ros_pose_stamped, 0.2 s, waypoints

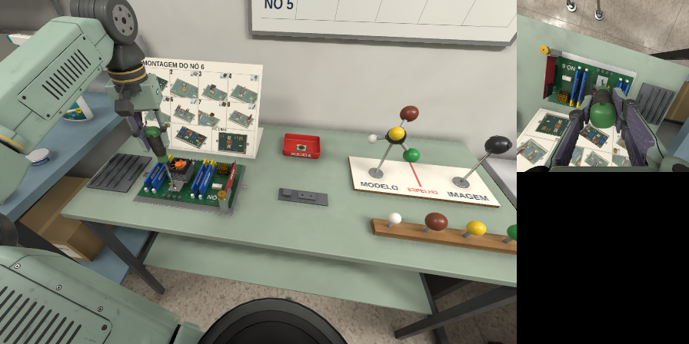R 623 321 199, 0 0 -100, -26 97 0, 31. Base. Head 9 46. Camera 235 12 530, 69 11 -72, 15 -99 0
pose: {position: {x: 0.6229, y: 0.3214, z: 0.1988}, orientation: {x: 0.129, y: -0.992, z: -0.002, w: 0.001}}
gripper: {position: 0.0312}
base: {forward: 0.0000, left: 0.0000, turn_left: 0.000}
head: {pan: 0.151, tilt: 0.800}

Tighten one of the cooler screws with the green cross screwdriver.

pose: {position: {x: 0.6221, y: 0.3228, z: 0.2033}, orientation: {x: 0.253, y: -0.967, z: -0.002, w: 0.001}}
gripper: {position: 0.0217}
base: {forward: 0.0000, left: 0.0002, turn_left: 0.000}
